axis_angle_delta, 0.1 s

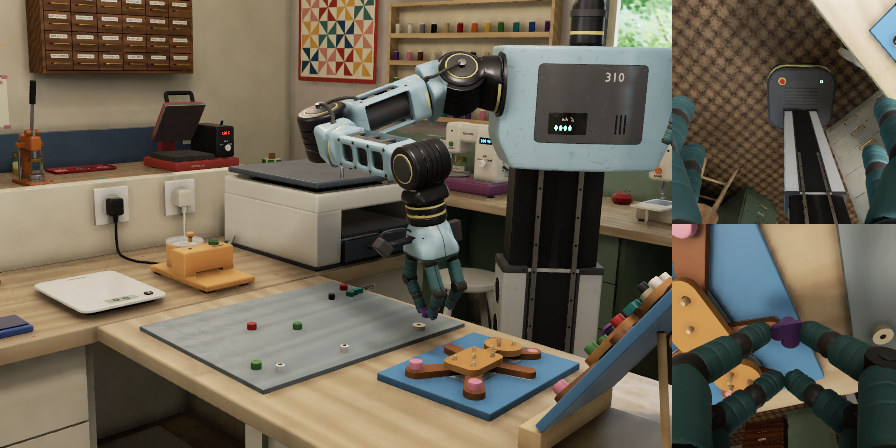R 422 -293 89, -8 16 -98, -90 -44 0, 15, tips 18 -15 131, 19 17 131, -19 7 128, -19 -7 128. L 396 112 349, 0 0 -100, 0 -100 0, 112, tips 19 66 131, 19 -66 131, -19 -66 131, -19 66 131. Base. Camera 1587 -414 455, -98 -3 -21, -3 100 2

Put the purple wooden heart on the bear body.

right position: 1.7 1.8 -0.1; rotation: 0.00 -0.02 1.00 23.5; gripper: 0.1; thumb: 0.0 0.7 -0.2; index: 0.0 -1.1 -0.4; middle: 0.0 -0.1 -0.1; ring: 0.0 0.1 0.0
left position: 0.0 0.0 0.0; rotation: -0.79 0.61 -0.05 0.1
base: 0.0 0.0 0.0
